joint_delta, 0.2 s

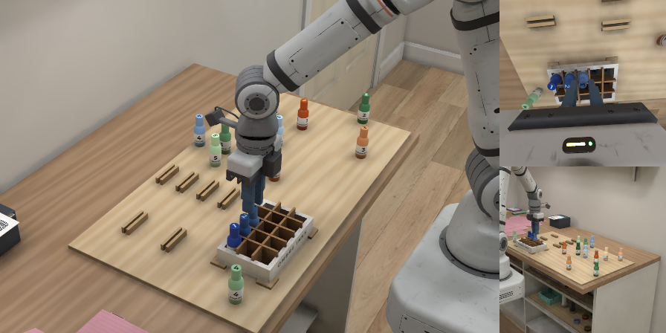R joints -32 15 119 0 47 29, 428 229 102, 0 0 -100, 5 -100 0, 21. Torso joints 405. Camera -103 1093 894, 43 -69 -58, -84 -55 3

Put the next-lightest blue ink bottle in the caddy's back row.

R524482472495538479500
